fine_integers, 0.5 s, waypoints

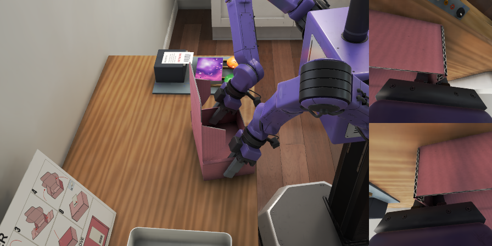R 427 -86 31, 54 -4 -84, -2 100 -6, 15. L 416 147 30, 53 8 -84, -7 100 5, 16. Base. Camera 554 938 980, -2 -73 -68, -99 9 -7
42724,-8646,3094,-486,25713,-640,1536,41602,14702,2996,-682,25767,936,1567,0,0,0

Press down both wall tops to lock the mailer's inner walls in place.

42935,-8704,2198,-378,25683,-868,1235,41769,14598,2207,-783,25646,1056,1267,-7,-1,4
